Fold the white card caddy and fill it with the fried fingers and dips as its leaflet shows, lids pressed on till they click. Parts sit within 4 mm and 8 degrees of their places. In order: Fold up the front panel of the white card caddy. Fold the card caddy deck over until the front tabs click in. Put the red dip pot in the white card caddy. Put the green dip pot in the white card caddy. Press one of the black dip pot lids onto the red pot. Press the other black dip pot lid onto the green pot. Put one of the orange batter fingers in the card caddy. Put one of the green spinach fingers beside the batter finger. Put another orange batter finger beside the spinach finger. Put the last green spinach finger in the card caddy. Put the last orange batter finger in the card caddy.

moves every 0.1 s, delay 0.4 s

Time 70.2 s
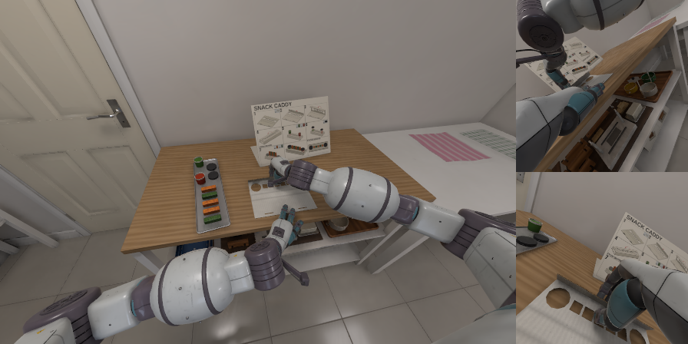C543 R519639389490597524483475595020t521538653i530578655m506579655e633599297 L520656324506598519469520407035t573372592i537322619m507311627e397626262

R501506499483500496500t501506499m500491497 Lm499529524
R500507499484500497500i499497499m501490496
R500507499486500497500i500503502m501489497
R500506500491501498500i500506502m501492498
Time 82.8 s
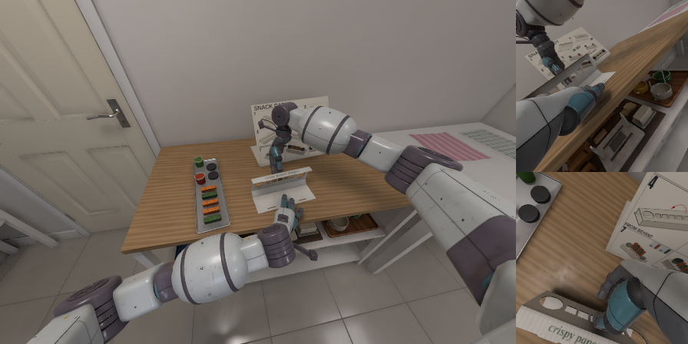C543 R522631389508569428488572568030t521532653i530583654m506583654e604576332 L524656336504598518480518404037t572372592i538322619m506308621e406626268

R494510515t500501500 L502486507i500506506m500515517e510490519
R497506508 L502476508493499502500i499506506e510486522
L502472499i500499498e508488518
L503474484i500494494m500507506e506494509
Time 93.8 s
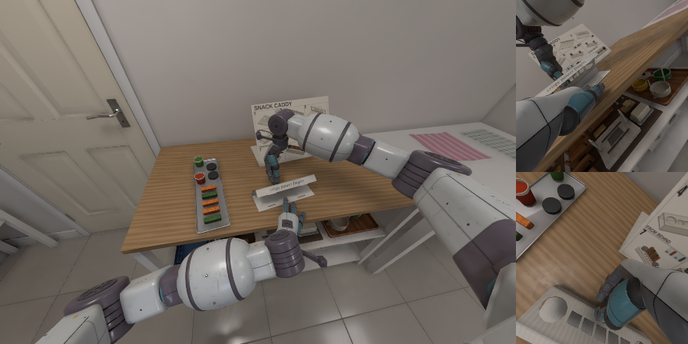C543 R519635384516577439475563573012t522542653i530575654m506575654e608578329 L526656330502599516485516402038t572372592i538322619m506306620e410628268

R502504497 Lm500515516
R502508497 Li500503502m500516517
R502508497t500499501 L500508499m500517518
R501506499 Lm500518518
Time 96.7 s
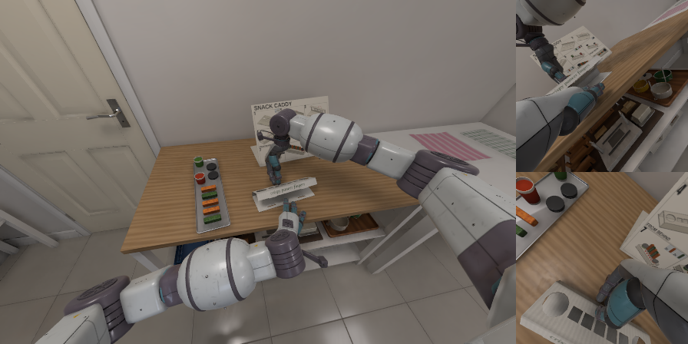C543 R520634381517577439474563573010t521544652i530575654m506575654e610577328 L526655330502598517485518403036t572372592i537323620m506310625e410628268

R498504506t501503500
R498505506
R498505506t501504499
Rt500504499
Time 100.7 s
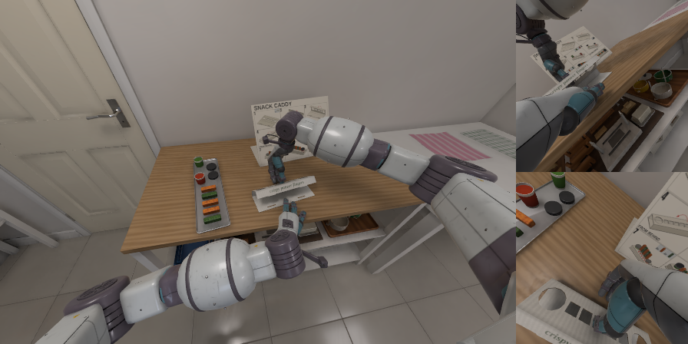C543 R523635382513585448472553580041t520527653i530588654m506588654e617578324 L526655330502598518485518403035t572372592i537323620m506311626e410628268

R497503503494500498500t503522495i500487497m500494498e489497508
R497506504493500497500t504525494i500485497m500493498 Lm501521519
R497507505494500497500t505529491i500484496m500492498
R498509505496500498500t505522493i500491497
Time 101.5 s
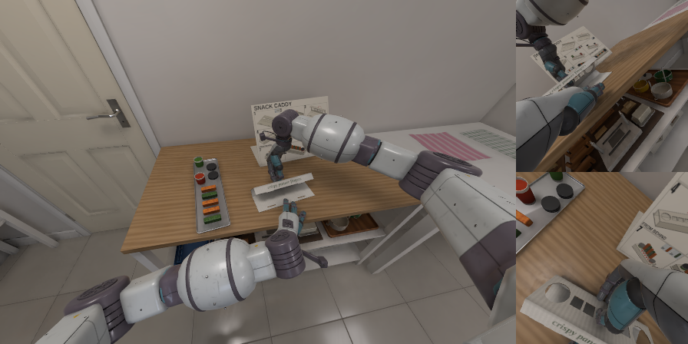C543 R522635384516578440474562574015t520542650i530576652m506580652e612577327 L527655330502598518485518403035t572372592i537323620m506311626e410628268

R500504499513500505500t503497501i500505501m500503501
R500504499511500505500t502497501i500505501m500503501
R499504499507500503500t502495501i500505501m500502501 Lm500520519
Rt502496501
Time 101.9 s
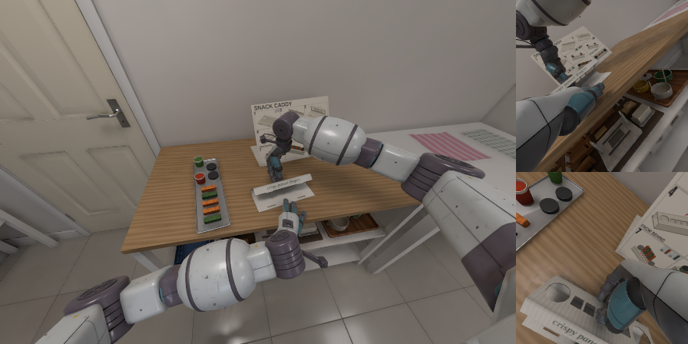C543 R521637385513584447472554579015t519541651i529575652m506579653e613578326 L526655330502598518485518403035t572372592i537323620m506311626e410628268

Rt503497501
Rt504499501
Rt505501501 Lm501521519
hold
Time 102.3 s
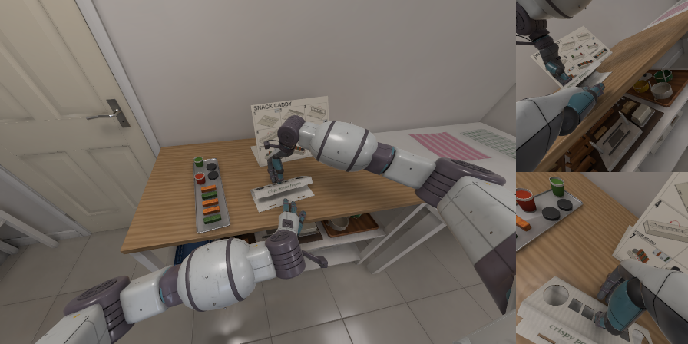C543 R521638385509591459469542585027t519534653i529581654m506582654e620578322 L526655330502598518485518403035t572372592i537323620m506310626e410628268

Rt505504500
R500503500t505504500
R501500500495501498500t506505499
R502498500490501496500t506506499
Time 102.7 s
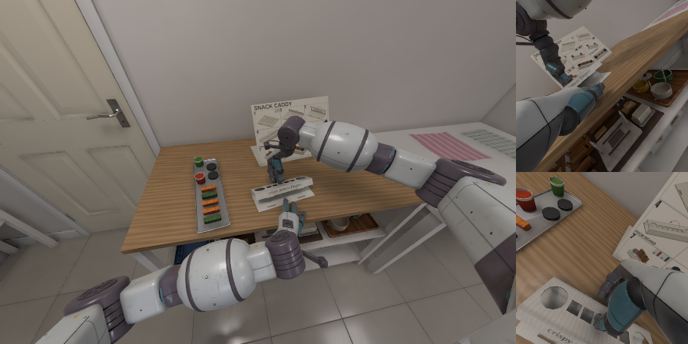C543 R521638385509591459469542585032t519529654i529582654m506582654e620578321 L526655330502598518485518403035t572372592i537323620m506310626e410628268

R502496501487500495500
R501496501485500494500t502502500m500499501
R499493503485500495500t499503499m500500501
R498492505487500495500t499508498i500496499m500498499
R497490509t501519494i500489497m500494497 Lm500520518
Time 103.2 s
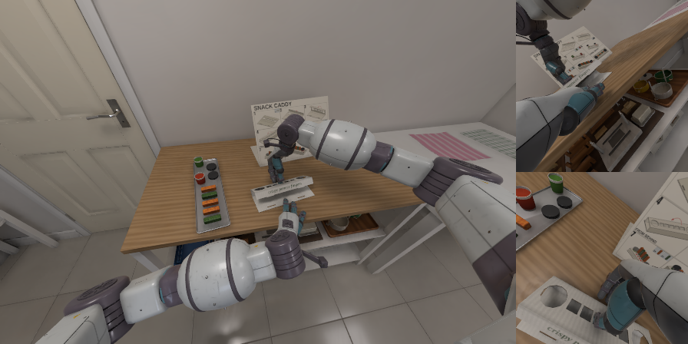C543 R522637385511588453471548583029t522532653i529582654m506582654e618578323 L526655330502598518485518403035t572372592i537323620m506311626e410628268

R497491510t502522493i500486496m500492497e489492508
R495491511t503526491i500483495m500491497
R494492512501500501500t502520492i500486495m501492497 L499509499
R496498509t498482507i500510504m500504503 L500502503
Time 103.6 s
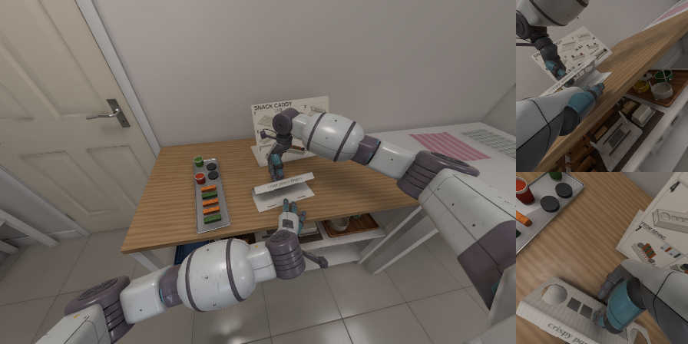C543 R523634384516576437475565572024t522537652i529582654m506582655e610577328 L527655330502598518485518403035t572372592i537323620m507311626e410628268

R499499505501500500500t498483506i500506503m500504503 L500492507
R500501501t498486505i500508503m499506503 L502482505m500518516
Rt500507498i500495499m500497500 L503477498m500515512e509492515
Rt500499501i500498501m500499501 L505482486m500509506e508497509
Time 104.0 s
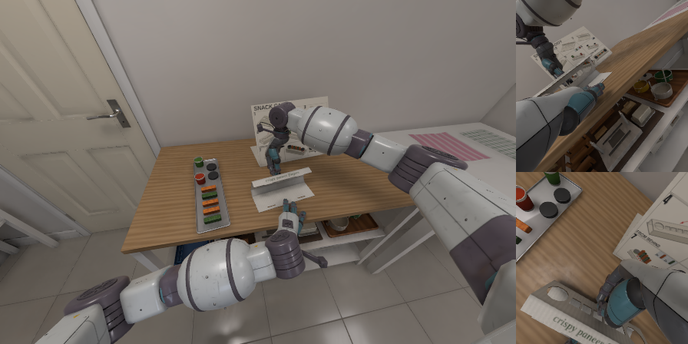C543 R521630389517575436475566571000t523557647i530570651m506571651e605575331 L526655330502598518485518403035t572372592i537323620m506311626e410628268

Ri500498500 L505490479m500496497e507502502
L504497482m500483486e505504498
Lm500485487e503501500
Rt500499500 Lm500489489
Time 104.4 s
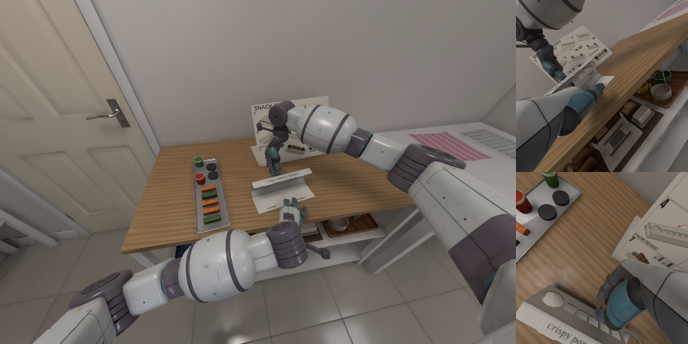C543 R520630389517575436475566571012t521544652i530577654m506576654e605575331 L527648331502599513485513402027t572372592i537323620m507327642e412626272

Lm500494494
hold
hold
R500500499
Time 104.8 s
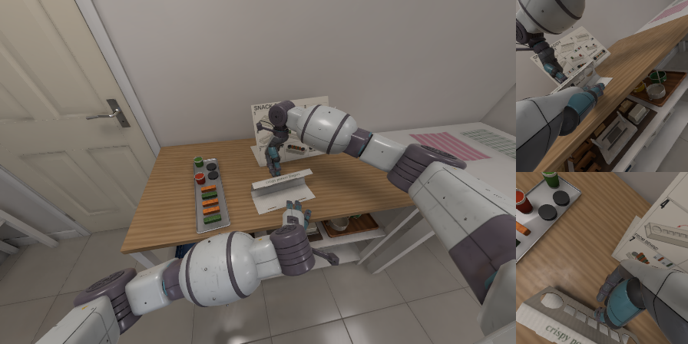C543 R520629389517576437475565571013t521541653i530575654m506575655e605575331 L528645325502599511485511402033t573372592i537323620m507316632e413626272

hold
hold
hold
R495509495501500501500 L500511494
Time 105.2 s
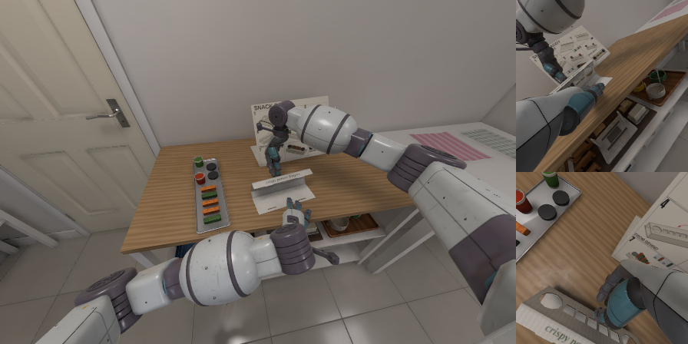C543 R520630389517575437475566571013t521541653i530575654m506575655e605575331 L528646325501599510485510402035t572372592i537323620m507310626e414626272

R491517490503500501500 L499522489
R494515486 L499529490e494508486
R501505487 L499526496e495505490
R505501487 L500516500m500499498
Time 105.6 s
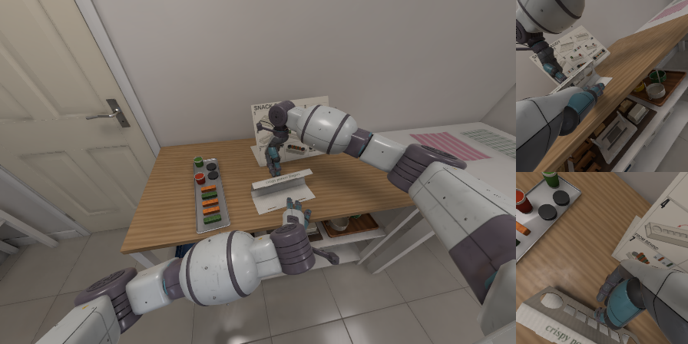C543 R520630389517576437475565571013t521541653i530575654m506575655e605575331 L528646325501599510485510402035t572372592i537323620m507310626e414626272

R505502486 Li500499499m499501501
R504504488
R504505490t500499500 L499505500i501502502m499505506
R503507493 Lm500506507
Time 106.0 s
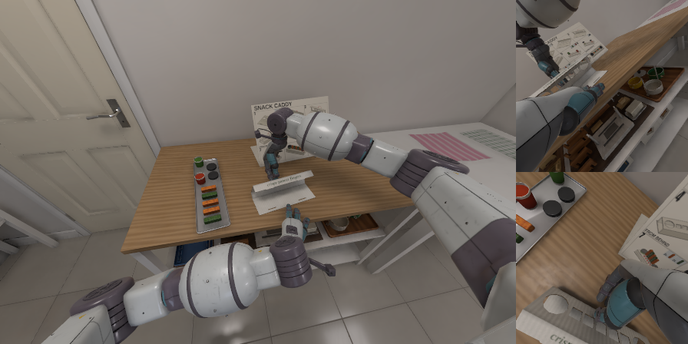C543 R519634384516577439475563573013t521542653i530575654m506575655e607577329 L529655322502599512485512402038t572372592i537322619m507306621e412629268

R502508496 Lm500507508
Rt500499500 Li500503503m499508509
R500504500 L500504500
Li500503503
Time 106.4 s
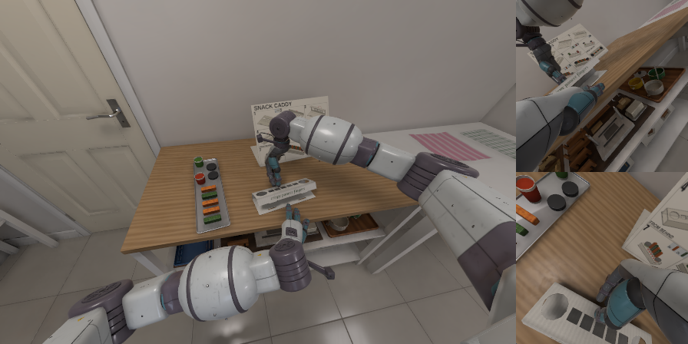C543 R520635379516577439474563573013t521542653i530575654m506575655e611578327 L528656322502599514485514402039t572372592i538321617m507306620e411630267

Rt500501500 Li500503503
Rt500502500 Li500503504m499508509
R500502501 Li500503504
R500503501 Li500504504m499508510
R500504502t500503500 Li500503504m499508510
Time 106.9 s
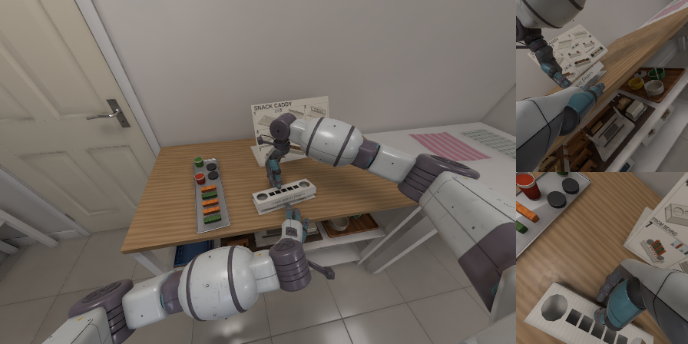C543 R520637379516577439474563573015t521539653i530575654m506575655e611579326 L528656322502599514485514402037t572372592i538322618m506307621e411630267

Lm499509511
R500503501t501505499 Li500503504m499511513
Li500503503m499512513
Rt501506498
Lm500513513
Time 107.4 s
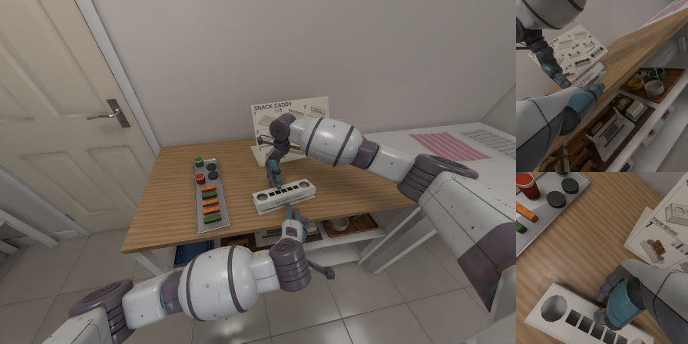C543 R520637379516577438475564573016t521538654i530575654m506575655e611579327 L528655322502599514485514402037t572372592i538323619m506307622e411630267

hold
Rt500505499 Lm500513513
Lm500513513
Rt500505499 Li500501501m500513514
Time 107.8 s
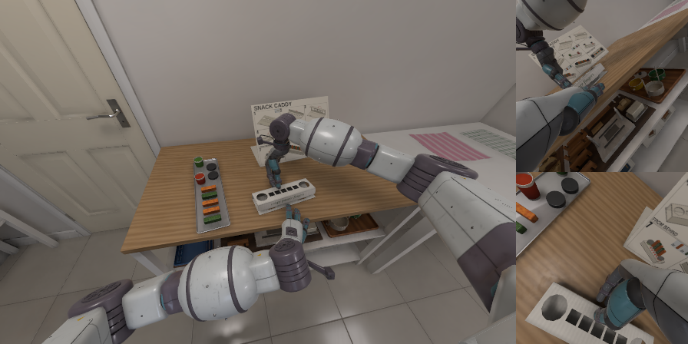C543 R520637379516577438474564573015t521540654i530575654m506575655e611579327 L528655322502599515485515402036t572372592i537324620m506308623e411630267

R500503500
R500504500 Lm500514514
R500505500 Li500500501
R500506500 Lm500514514
R501507500t501505499 Li501500500m500514515
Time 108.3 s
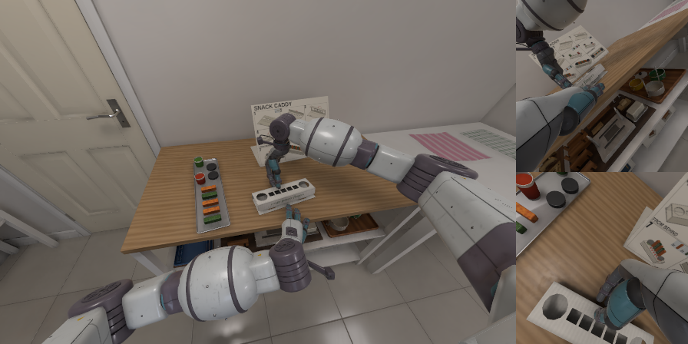C543 R520637379516577438475564573014t521541653i530575654m506575655e611579327 L528655323502599515485515402036t572372592i538324620m506309624e411630267

R501509499 Li500502502
Lm500515515
Rt501506499 Li500499499m500514514
hold
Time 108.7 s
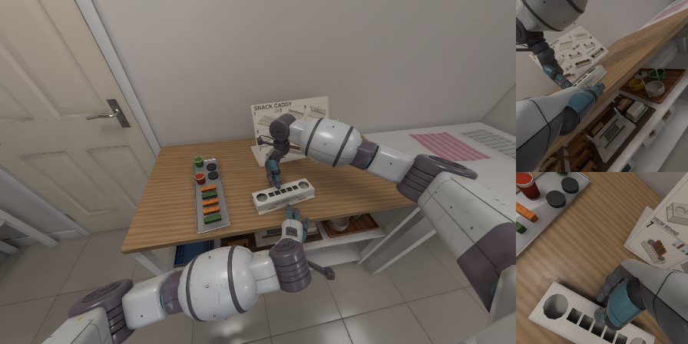C543 R520638379516577439474563573014t521540653i530575654m506575655e611579327 L528655323502599515485515402036t572372592i538323620m506309624e411630267

Rt501507499 Li500499498m500515514
hold
R501506498e504498499 Lm500516515
R501504498t502508498
R502504498
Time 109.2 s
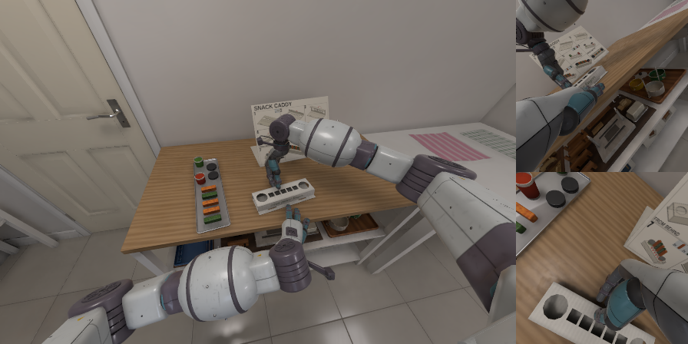C543 R520638380516577438474564573015t521539653i530575654m506575655e611580327 L528655323502599515485515402036t572372592i538323620m506309625e411630267

Lm500516516
R501506498
R501507498
R501509498t501505499
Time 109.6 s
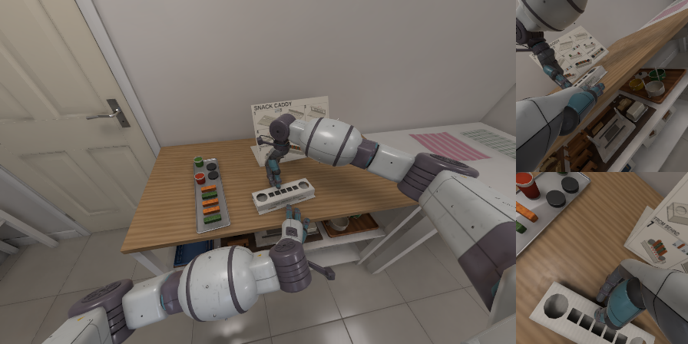C543 R520638379516577438474564573013t521541653i530575654m506575655e611578327 L528655323502599515485515402036t572372592i538323619m506310625e411630267

R501510498
hold
Lm500517516
hold
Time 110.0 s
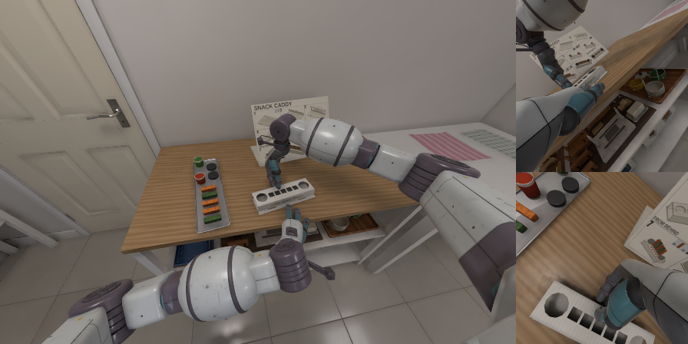C543 R520638379516577438474564573012t521542653i530575654m506575655e612578327 L528655323502599515485515402036t572372592i538323619m506310625e411630267

hold
Rt502506499 Lm500517516
hold
R502508497
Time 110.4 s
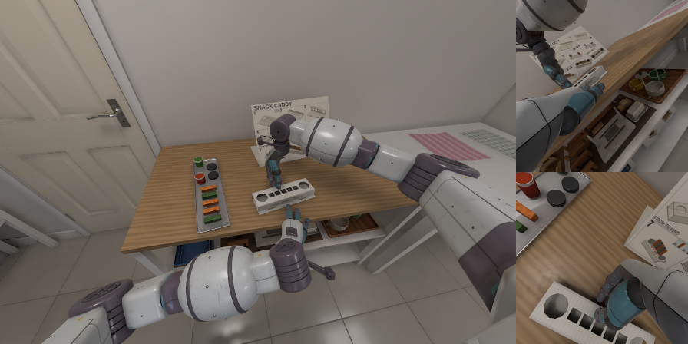C543 R520638379516577438475564573013t521541653i530575654m506575655e611578327 L528655323502599515485515402036t572372592i538323619m506310625e411630267

hold
R502507497
R501507497
hold
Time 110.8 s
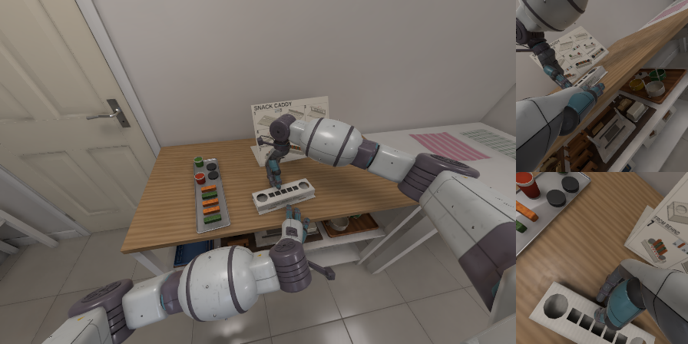C543 R520638379516577438475564573014t521540653i530575654m506575655e611578327 L528655323502599515485516402035t572372592i538323619m506310625e411630267

R501506498 Lm500516516
Rt502507499
R501506499
hold
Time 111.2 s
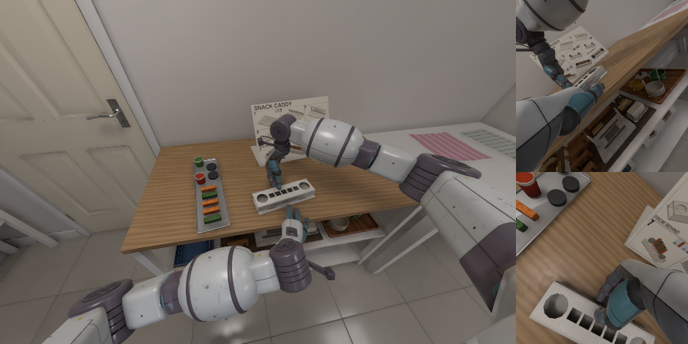C543 R521638378516577438474564573014t521541653i530575654m506575655e612578327 L528655323502599516485516402035t572372592i538323619m506310626e411630267

R501506499
hold
hold
Rt501505499
R501506499
hold
R501505499
Rt501504499
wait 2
Rt501503500
R501506499 Lm500516515
R501507499t501502500
R501509499
R501510499
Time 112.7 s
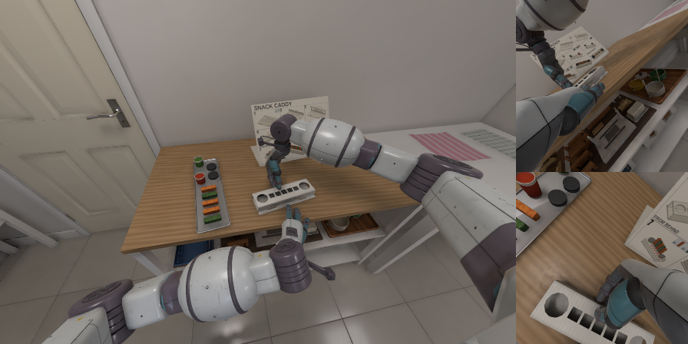C543 R521637378516577438474563573012t521542653i530575654m506575655e612578326 L528655323502599516485516402035t572372592i538323619m506310626e411630267

hold
hold
R501504499t502505499
R500499501 L500505499m500516514
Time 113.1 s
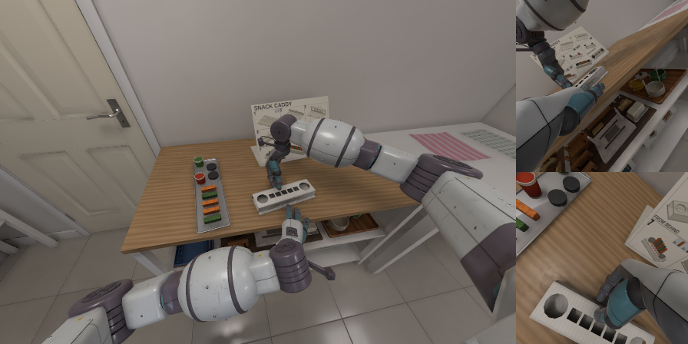C543 R521638378516577439474563573014t521540654i530575654m506575655e612578326 L528655323502599516485516402035t572372592i538323619m506311626e411630267

R500491503502500501500t502505499 L501494498
R500483505505501503500 L502479496e507494511
R503479500510501506500t500501499 L498463493495505500500m501515513e499486516
R506479493513501508500t499497500i500501500m500501500 L492453491496510501500e488479517
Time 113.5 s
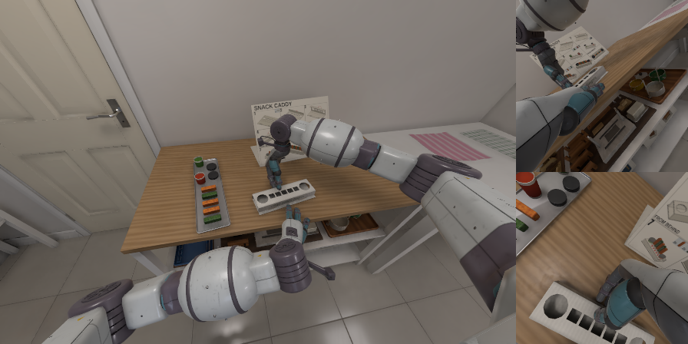C543 R521637378516577438474564573014t521540654i530575654m506575655e612578326 L528655323502599516485516402035t572372592i538323619m506311626e411630267

R508481488515501509500t498492501i500505501m500505500 L489455492498511501500m500491493e484479515
R507481489515501510500t499489501i500508500m500508500 L491463494498509500500m500487489e487482512
R507485490512501509500t499488500i500511500m500511500 L495480497498505500500m499488489
R506488492510501507500t500490500i500509500m500509500 L498493499499502500500m500491491
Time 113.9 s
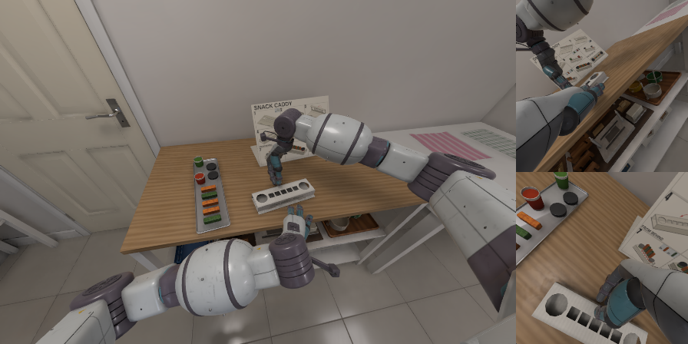C543 R521631378511583446472555579010t523544653i530575654m506575655e616576324 L528644320502599512481512403027t572372592i538323619m507327640e412627270

R503494495506501504500 L500500500
hold
L500500500
R500501501
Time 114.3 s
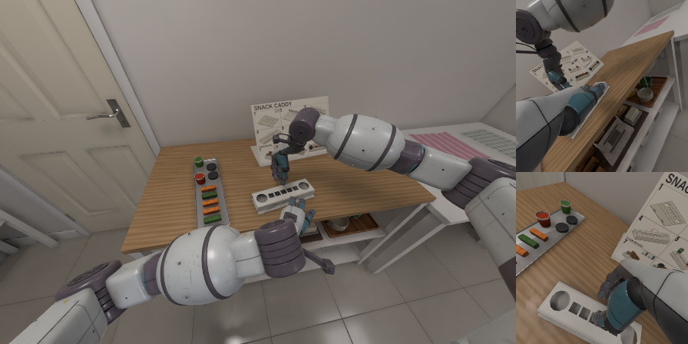C543 R523624375500593463467535588031t521532653i530584654m506584655e630573315 L525632318503599510470511405033t572372592i538323619m506315630e407620275

hold
hold
hold
R500501500
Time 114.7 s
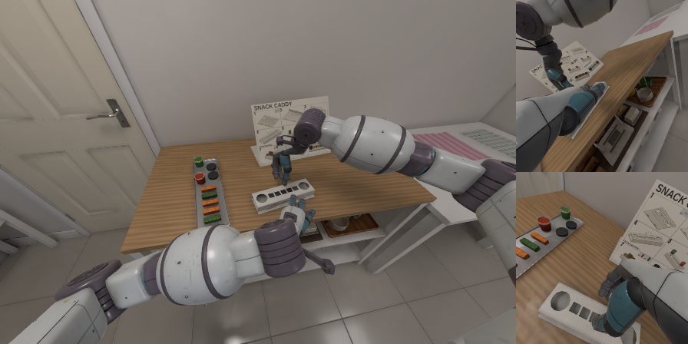C543 R524623374498594467467531589039t521528653i530588655m506588655e634572312 L525632318503599510470511405036t572372592i538323619m507310626e407620275

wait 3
Lt504502501i499502503m500502502
Lt521520512i494512513m499523518
Lt526555535i488527524m499587527
Lt503589553i488538527m501625488
Lt452610551i490536521m503605452
